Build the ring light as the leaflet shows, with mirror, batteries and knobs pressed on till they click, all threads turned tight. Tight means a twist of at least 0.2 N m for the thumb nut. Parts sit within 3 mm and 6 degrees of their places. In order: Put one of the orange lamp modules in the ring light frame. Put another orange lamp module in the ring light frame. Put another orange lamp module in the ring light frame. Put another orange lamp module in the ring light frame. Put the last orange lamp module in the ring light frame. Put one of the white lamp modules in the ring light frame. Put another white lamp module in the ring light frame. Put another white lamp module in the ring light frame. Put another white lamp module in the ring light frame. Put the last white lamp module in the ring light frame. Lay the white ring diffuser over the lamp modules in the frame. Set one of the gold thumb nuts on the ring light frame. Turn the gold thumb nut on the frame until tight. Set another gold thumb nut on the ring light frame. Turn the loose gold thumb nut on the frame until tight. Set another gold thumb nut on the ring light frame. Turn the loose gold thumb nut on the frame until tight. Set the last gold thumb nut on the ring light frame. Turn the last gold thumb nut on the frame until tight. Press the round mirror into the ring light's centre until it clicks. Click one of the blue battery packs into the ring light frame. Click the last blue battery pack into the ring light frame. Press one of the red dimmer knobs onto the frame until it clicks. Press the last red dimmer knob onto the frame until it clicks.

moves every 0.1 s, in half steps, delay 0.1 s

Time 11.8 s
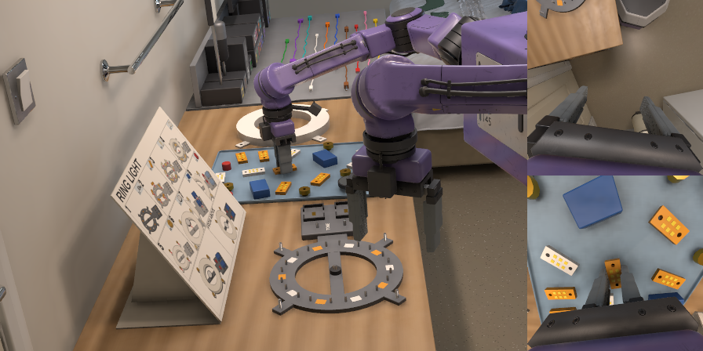C525 R485715722500600500525500403023e565646742 L523652508500600500587500451094e605601491

R512456419
R516474386
R516488369500498500500
R517496362
R518500362
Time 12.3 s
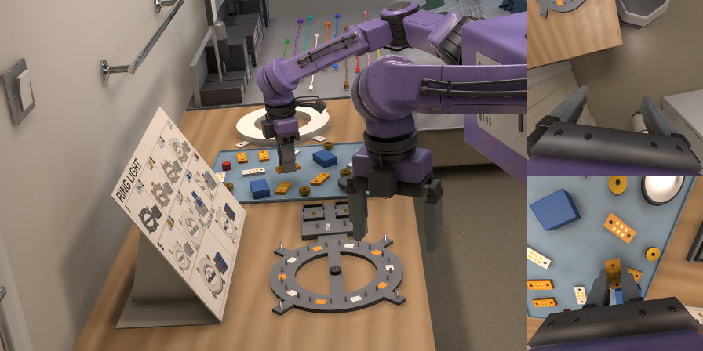C525 R487709702500600501525501403023e562642741 L523652508500600500587500451094e605601491

R518500362
R518500362498498501500
R518500360
R518500360
R520500359497498499500e415440414
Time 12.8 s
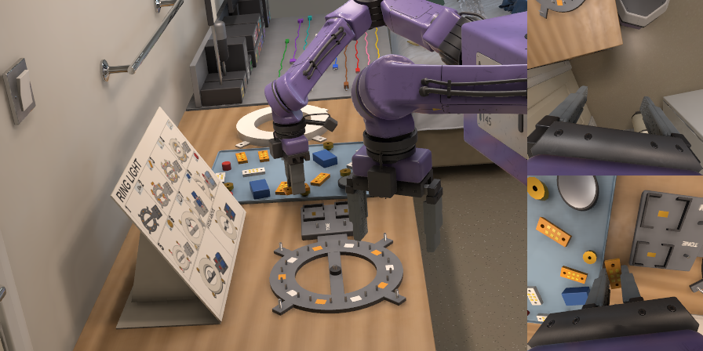C525 R491709673500600501526501404023e546625732 L523652508500600500587500451094e605601491

R520500359e419452406
R520500359e426460400
R518500360498498501500e430470394
R517500362e437478390
R516502369e447484393
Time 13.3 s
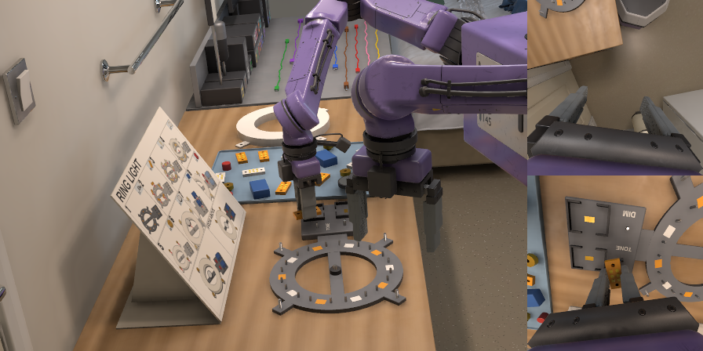C525 R496709641500600501528501404023e526613707 L523652508500600500587500451094e605601491

R513508391e460492408
R509512417e470502428
R506516452
R501514479
R500512494
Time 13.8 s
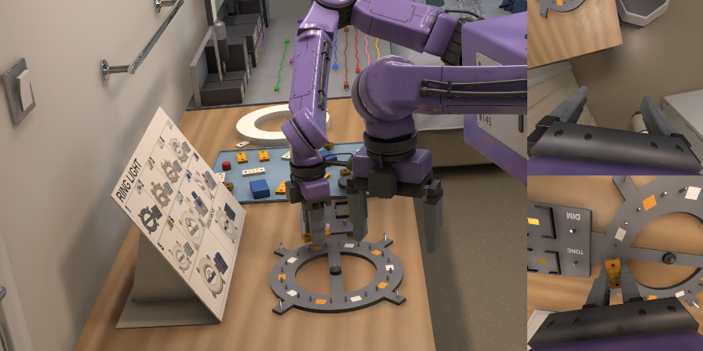C525 R498711624500600500528500404023e519612693 L523652508500600500587500451094e605601491

R497508499
hold
hold
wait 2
R501502502
R501506504500498500500
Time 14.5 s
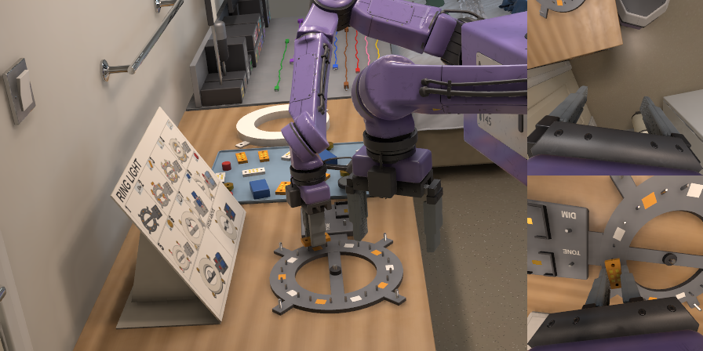C525 R498712624500600500528500404023e519613692 L523652508500600500587500451094e605601491

R503510503
R501512502
R500514500
R500514500
R500514500
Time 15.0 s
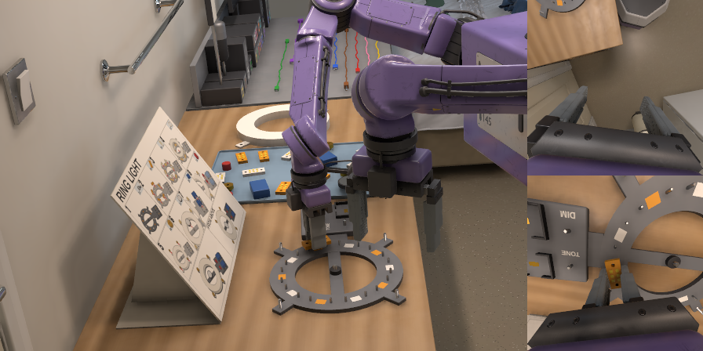C525 R498715625500600500529500404023e519614692 L523652508500600500587500451094e605601491

R500512500
R500510500
hold
hold
R500502500500500500510
